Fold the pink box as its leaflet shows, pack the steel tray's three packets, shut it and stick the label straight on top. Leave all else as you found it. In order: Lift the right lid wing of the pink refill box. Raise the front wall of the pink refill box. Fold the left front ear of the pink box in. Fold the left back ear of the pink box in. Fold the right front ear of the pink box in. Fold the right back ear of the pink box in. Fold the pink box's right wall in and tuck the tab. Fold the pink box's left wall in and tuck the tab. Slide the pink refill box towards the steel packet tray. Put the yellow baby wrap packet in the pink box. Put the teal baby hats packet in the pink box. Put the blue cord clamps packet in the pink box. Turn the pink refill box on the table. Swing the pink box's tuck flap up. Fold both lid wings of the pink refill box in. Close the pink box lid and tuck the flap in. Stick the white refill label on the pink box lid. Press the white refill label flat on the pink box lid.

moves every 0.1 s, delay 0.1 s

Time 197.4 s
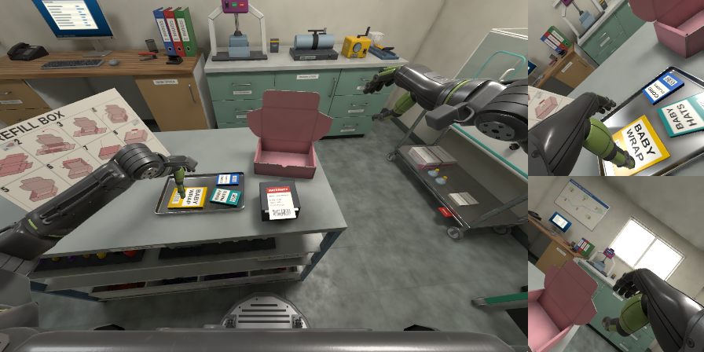C548 R572550353478576561474436572052t515513624i521581625m504580625r488581622l472583609e638549252 L439613345500600500503500400096t515510623i521396625m504395625r488395622l472397603e387582268 E500549

hold
hold
hold
L500506495t501499500m500501500
L500514490
L500520487
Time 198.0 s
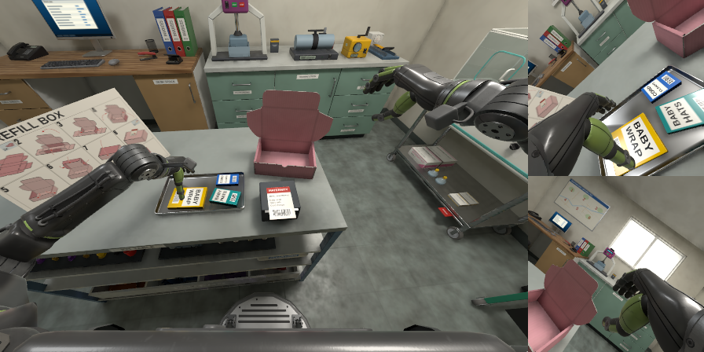C548 R572550353478577560474436572052t515513624i521581625m504580625r488581622l472583609e638549252 L439614343500600499503499400096t515510624i521396625m504396625r488395622l472397603e386582267 E500549

L500522488500500499500
L499518493
L499512498
L500508501
L500505503
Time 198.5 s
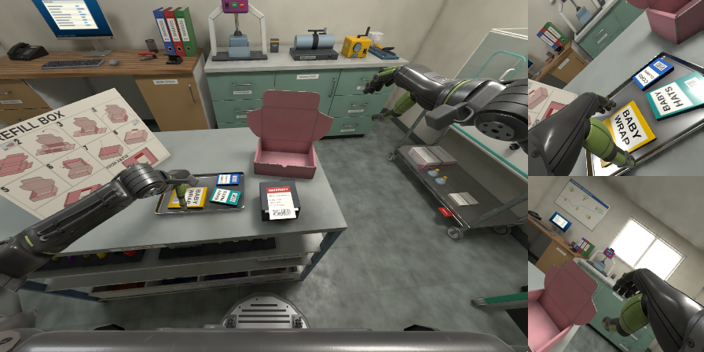C548 R572550353478576561474436572052t515513624i521581625m504580625r488581622l472583609e638549252 L439624340500600499503499400096t515510623i521396625m504396625r488395622l472397603e385584262 E500549

L500504504
L499504505t500498501
L499505506t500496501
L499506506t500493502
L499506504t500490503
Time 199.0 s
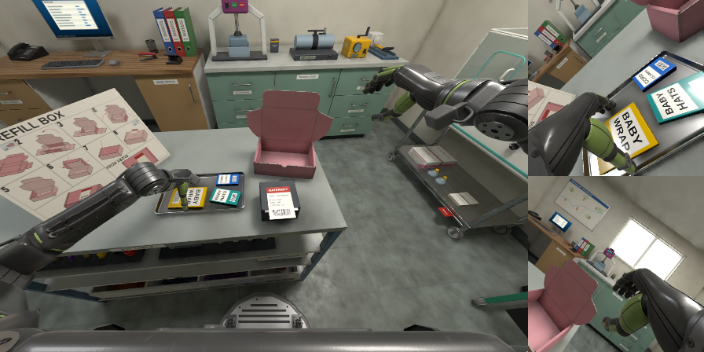C548 R572550353478576561474436572052t515513624i521581625m504580625r488581622l472583609e638549252 L439625342501600498503498400096t515517621i521396625m504396625r488395622l472397603e386585264 E500549

L499506502t501486505i500507501m500507501r500505500l500502501
L499506501t501481504i500513500m500513500r500511500l500507504
Lt500496501i500512500m500513500r500511500
Li500510499m500513500r500510499l500506503
Lt500497501i500500501m500499501r500504500l501506502
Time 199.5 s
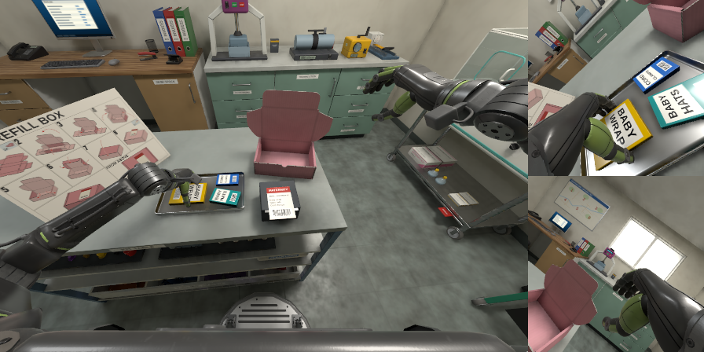C548 R572550353478577560474436572052t515513624i521581625m504580625r488581622l472583609e638549252 L439626344500600500503500400084t515505624i521407625m504405625r488405622l472403606e387586264 E500549

Lt500488502i500501501r500502500
Lt501482503i500503501m500496501l500502501
Lr500502500
Lt500487501i500507500m500499500
Lm500501500
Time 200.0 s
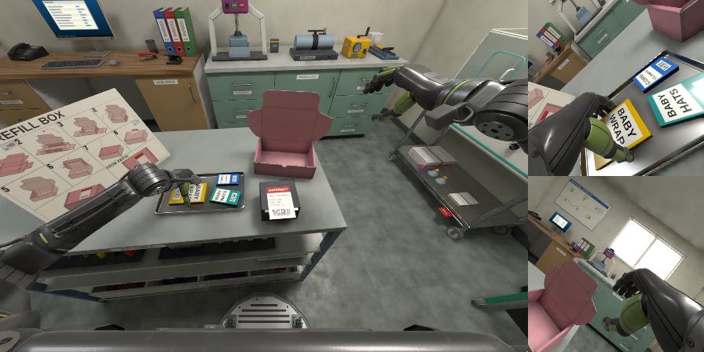C548 R572550353478576561474436572052t515513624i521581625m504580625r488581622l472583609e638549252 L439626344500600500503500400081t516502625i521406626m504406625r488408622l472408608e386586264 E500549

hold
hold
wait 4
L499494499
L499484499
L499470501
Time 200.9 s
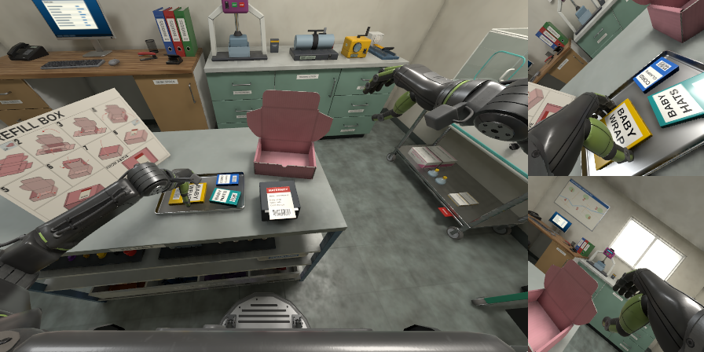C548 R572550353478577560474436572052t515513624i521581625m504580625r488581622l472583609e638549252 L439625344500600499503499400080t516502625i521407625m504406625r488408622l472408608e386586264 E500549

L502460502
L510461504
L521468509500501500500
L534481515
L544493520500502501500e534507540
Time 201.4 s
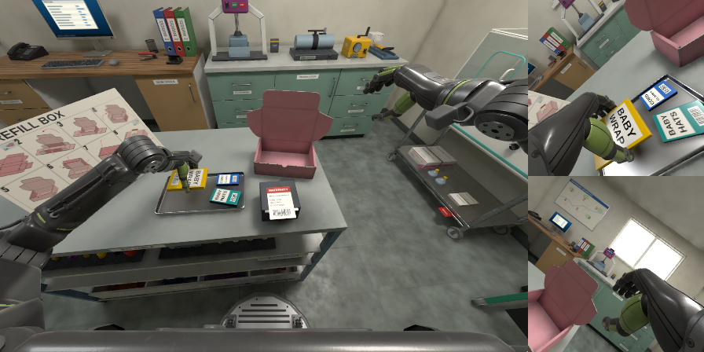C548 R572550353478576561474436572052t515513624i521581625m504580625r488581622l472583609e638549252 L445608347501600499502499400080t516502625i521407625m504406625r487408622l472408608e389583272 E500549

L550498522500503501500
L551499522500503500500
L550499521
L550499521501502500500
L550499522501503500500
